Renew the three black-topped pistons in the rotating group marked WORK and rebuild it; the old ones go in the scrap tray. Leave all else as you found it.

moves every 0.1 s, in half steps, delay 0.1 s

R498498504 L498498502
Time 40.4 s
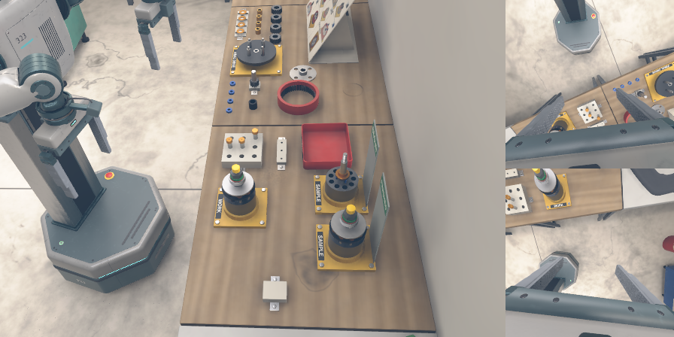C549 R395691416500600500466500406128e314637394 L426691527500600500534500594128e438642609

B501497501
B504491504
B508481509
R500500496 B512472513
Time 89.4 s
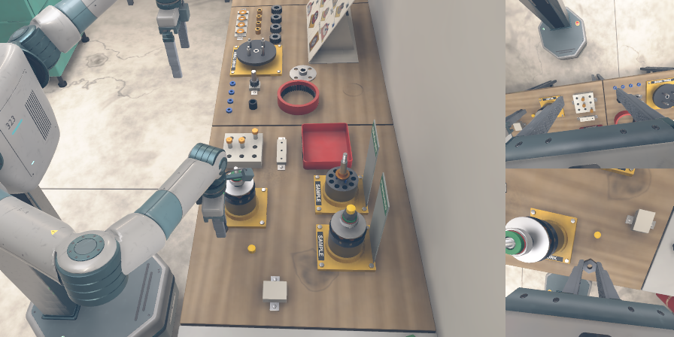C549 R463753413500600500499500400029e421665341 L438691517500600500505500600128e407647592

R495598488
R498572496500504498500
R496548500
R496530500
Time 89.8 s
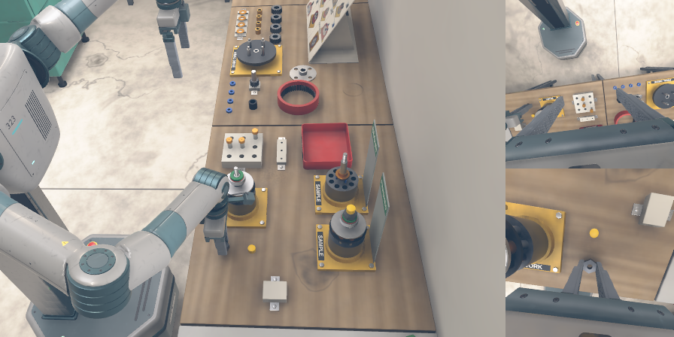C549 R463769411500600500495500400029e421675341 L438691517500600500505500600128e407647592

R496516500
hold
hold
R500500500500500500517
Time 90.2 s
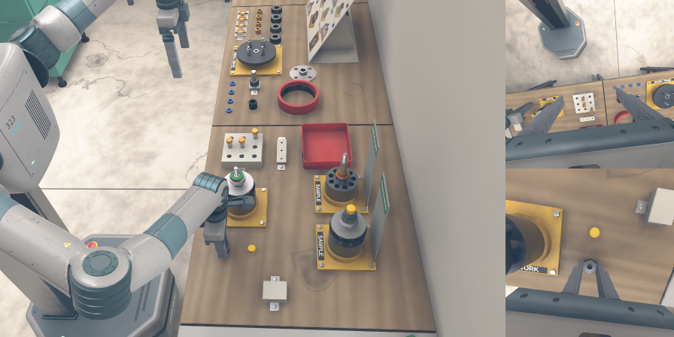C549 R462772411500600500495500400029e421678341 L437691517500600500505500600128e407647592

hold
hold
R498498498
R498494498
R498470498
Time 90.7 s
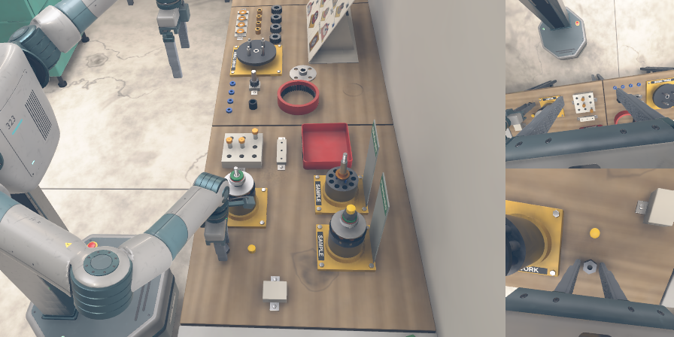C549 R463772411500600500495500400046e421678341 L438691517500600500505500600128e407647592

R498440500500500500518
R498406502e498444496
R499386506
R504372516
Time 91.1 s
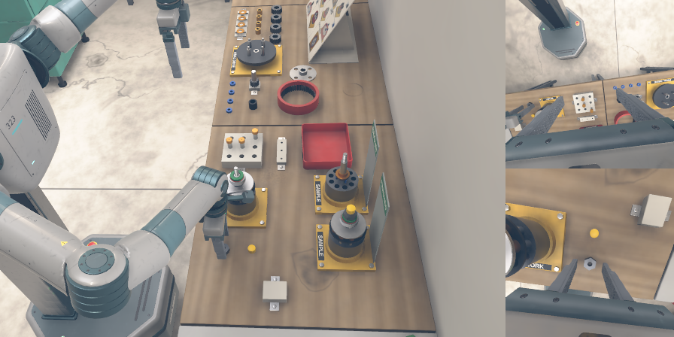C549 R463764411500600500495500400064e421674340 L438691517500600500505500600128e407647592

R507368525
R510370539
R514376553
R519386568e525438568
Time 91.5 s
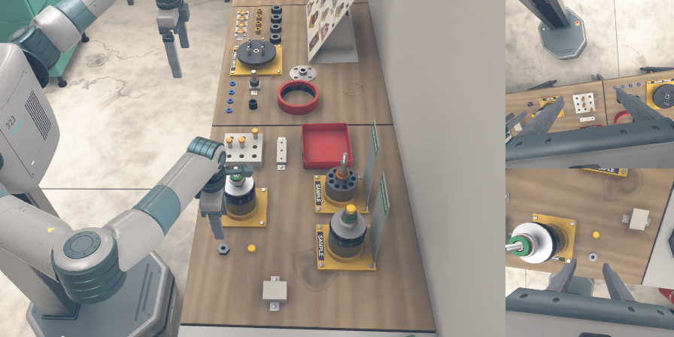C549 R464743415500600500495500400064e421662342 L437691517500600500505500600128e407648592

R525398582e529442581
R529416598
R532436607
R532472609
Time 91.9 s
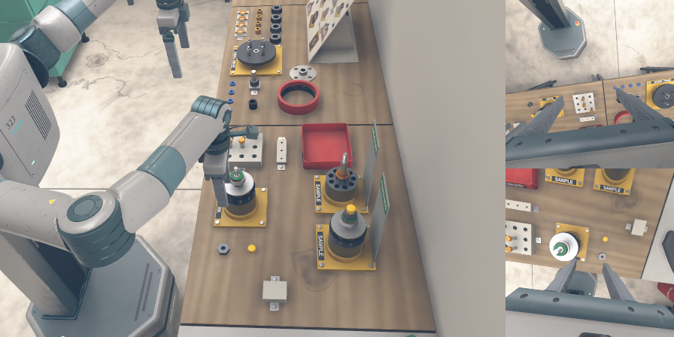C549 R468725428500600500495500400064e425652354 L438691517500600500505500600128e407648592

R531506599
R519538566
R510554533
R501562508
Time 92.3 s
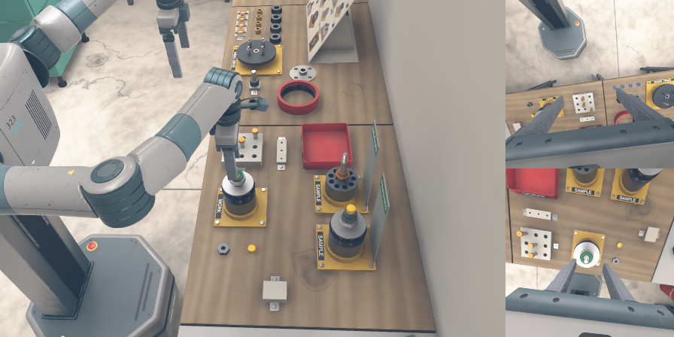C549 R474724445499600500495499400064e431652371 L438691517500600500505500600128e407648592

R498562498
R498554498
R498544498
R498526498
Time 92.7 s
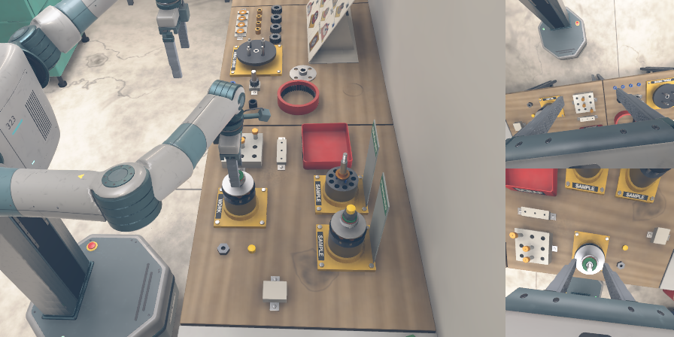C549 R474734446500600500495500400064e433658372 L437691517500600500505500600128e408647592

Re502506504
hold
hold
R498498498
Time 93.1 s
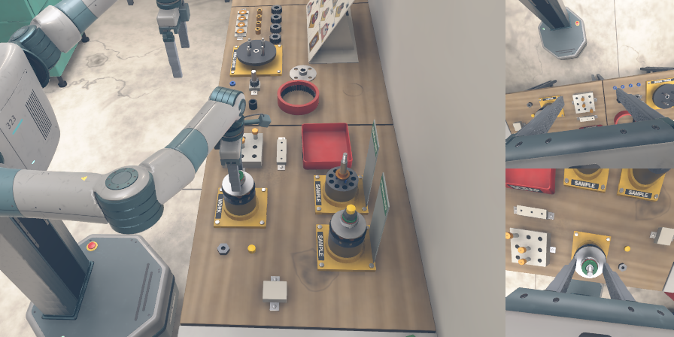C549 R474738446500600500495500400064e433659372 L438691517500600500505500600128e407647592

R498498498500500500460
R498498498500500500460
R498498498500500500460
R498498498500500500490
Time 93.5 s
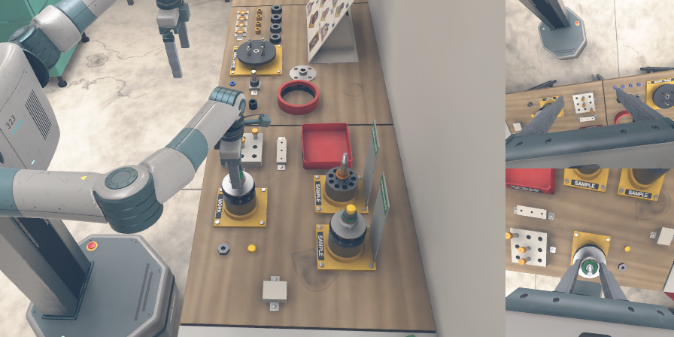C549 R474738446500600500495500400045e433659372 L438691517500600500505500600128e407647592

R498498498500500500490
R498498498500500500490
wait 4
R498486498
R498474498
R498462498
R498446498
R498422498
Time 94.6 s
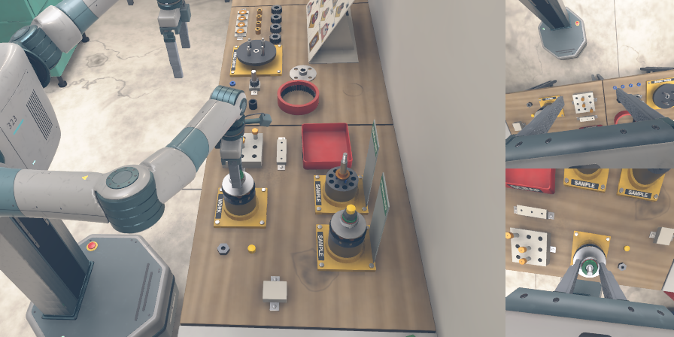C549 R474737446499600500495500400045e433659372 L438691517500600500505500600128e407647592

R495410492
R496430462
R496454428
R495488396e473494416
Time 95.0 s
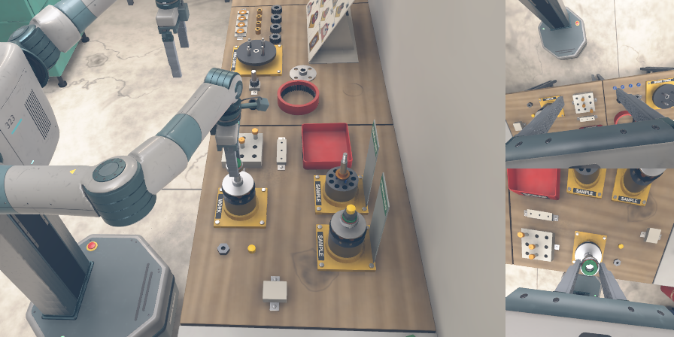C549 R474723443500600500495500400045e431652371 L437691517500600500505500600128e407647592

R491516380
R491540376
R491554380500500500500
R492568388
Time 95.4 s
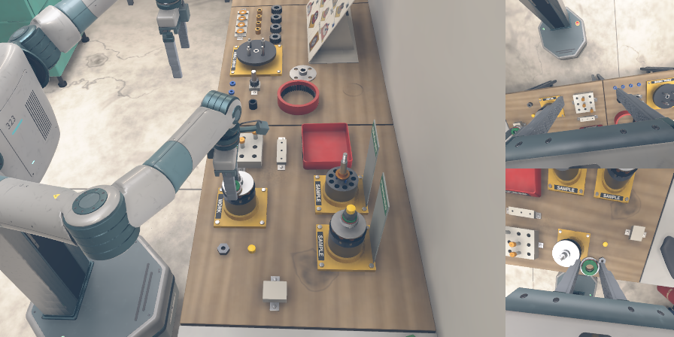C549 R473726424500600500495500400045e426652355 L437691517500600500505500600128e408647592

R493576394
R494584402
R494592408e472548443
R493600420
